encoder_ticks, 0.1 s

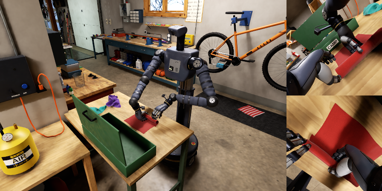R joints 54 -6 -50 34 52 -98 28, 490 4 34, -87 2 -50, 49 10 -86, 26, tips 16 23 126, 22 65 126, 4 63 124, -13 60 122, -28 61 110. L joints 25 43 -66 120 -10 -62 69, 474 114 71, 31 -6 -95, -93 19 -32, 55, tips 15 -12 124, 21 -82 125, 4 -82 125, -13 -82 121, -28 -85 109. Torso joints 765. Base. Camera 1371 953 926, -59 -66 -46, -74 68 -2
2668,1976,1477,2430,2644,931,2367,26,16,23,126,22,65,126,4,63,124,-13,60,122,-28,61,110,2337,2542,1297,3415,1930,1342,2833,55,15,-12,124,21,-82,125,4,-82,125,-13,-82,121,-28,-85,109,765,0,0,2048

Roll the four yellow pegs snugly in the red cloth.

2668,1972,1477,2412,2645,935,2359,10,15,31,124,21,61,125,4,67,125,-12,59,122,-27,61,110,2317,2459,1286,3379,1848,1282,2864,56,15,-12,124,21,-82,125,4,-83,125,-13,-82,121,-28,-85,109,765,0,0,2048
